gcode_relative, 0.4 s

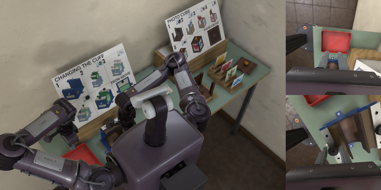R 352 -84 143, 0 -1 -100, 95 -30 1, 36. L 398 191 285, 0 0 -100, 100 5 0, 26. Base. Camera -400 411 1572, 50 -39 -77, -59 -80 2

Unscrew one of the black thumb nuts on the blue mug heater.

T1 G91 G1 X0.0 Y0.4 Z-0.2 A-0.1 B0.0 C-12.8 S21.7
